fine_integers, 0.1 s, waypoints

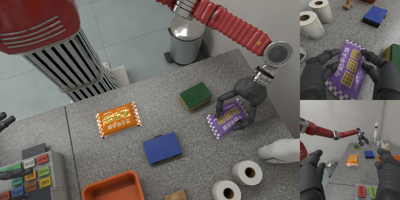R 490 -58 204, -18 98 -7, 98 17 -9, 126, tips 18 -74 147, 18 74 147, -18 74 147, -18 -74 147. L 573 524 27, 39 -63 -67, -85 -53 0, 48, tips 18 33 146, 18 -32 147, -18 -32 146, -18 33 146. Camera 685 270 684, -37 5 -93, 31 95 -8
48987,-5835,20357,-11740,-12786,-9796,12610,1842,-7382,14668,1842,7363,14674,-1842,7363,14674,-1842,-7363,14674,57312,52373,2700,22352,-12443,9907,4844,1842,3255,14647,1842,-3189,14663,-1842,-3240,14640,-1842,3326,14637

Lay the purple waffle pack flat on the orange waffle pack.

48973,-5855,20367,-11739,-12791,-9799,12610,1842,-7381,14669,1842,7362,14674,-1842,7362,14675,-1842,-7362,14675,57338,52350,2587,22350,-12444,9906,5017,1842,3322,14656,1842,-3340,14703,-1842,-3466,14702,-1842,3308,14638
